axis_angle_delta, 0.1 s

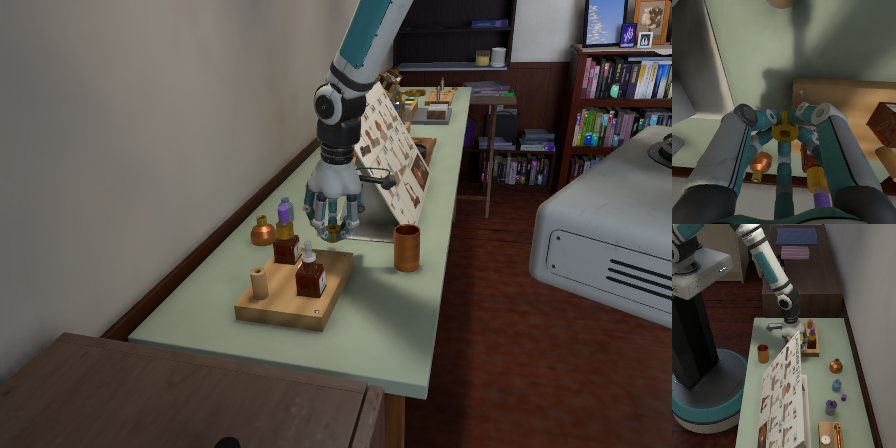R 625 23 836, 14 0 -99, 39 92 6, 27, tips 0 -20 147, 21 -7 146, 13 18 147, -12 18 147, -19 -7 147. Base. Camera 12 602 1258, 65 -62 -44, -71 -70 -5

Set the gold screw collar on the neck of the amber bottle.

position: -1.9 1.9 2.2; rotation: -0.10 0.13 0.99 12.7; gripper: 1.2; thumb: 0.0 0.8 -0.5; index: -1.1 0.4 -0.6; middle: -0.9 -1.2 -0.7; ring: 0.7 -1.1 -0.6; little: 1.3 0.5 -0.7
base: 0.0 0.0 0.0
